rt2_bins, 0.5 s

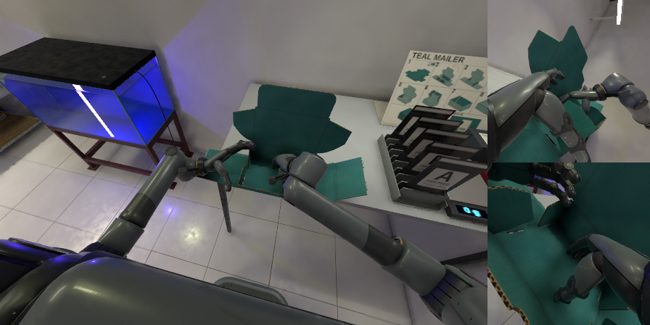R 516 -25 798, 1 0 -100, 93 36 1, 81, tips 15 -3 123, 28 95 125, 6 95 124, -17 95 121. L 478 102 858, -27 -95 -14, -83 30 -47, 96, tips 17 37 107, 32 -130 106, 6 -130 107, -20 -128 106. Base. Camera 118 17 1369, 60 14 -79, 23 -97 0

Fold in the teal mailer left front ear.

0 128 128 128 128 128 128 46 128 128 128 128 128 128 128 128 128 128 128 128 122 120 126 129 126 156 1 128 128 128 128 128 128 128 128 128 128 127 127 128 128 128
